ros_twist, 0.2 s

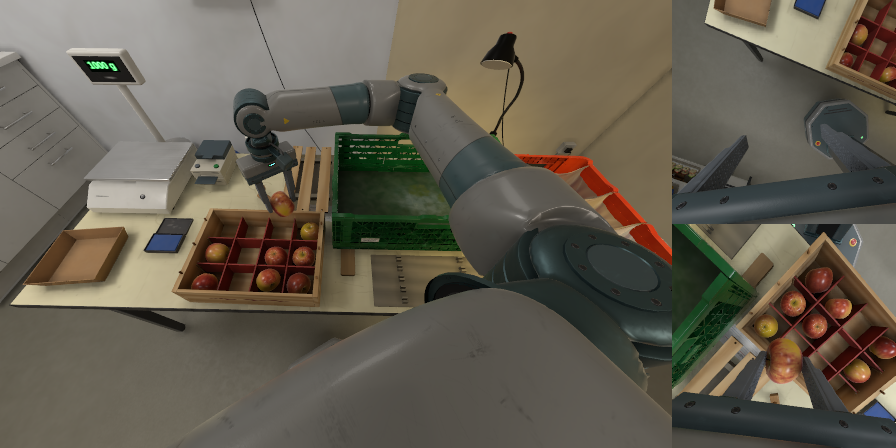R 567 -100 193, -1 -1 -100, -10 100 0, 62. L 354 454 348, 0 0 -100, 0 -100 0, 128. Base. Head -29 55. Camera 119 -33 683, 51 -28 -82, -48 -88 0

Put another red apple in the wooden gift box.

right_twist: {linear: {x: 0.012, y: 0.064, z: -0.069}, angular: {x: 0.00, y: 0.00, z: 0.16}}
right_gripper: {position: 0.056}
left_twist: {linear: {x: -0.001, y: 0.002, z: -0.001}, angular: {x: 0.00, y: 0.00, z: 0.00}}
left_gripper: {position: 0.128}
cmd_vel: {linear: {x: 0.000, y: 0.000}, angular: {z: 0.00}}
head: {pan: 0.00, tilt: 0.00}
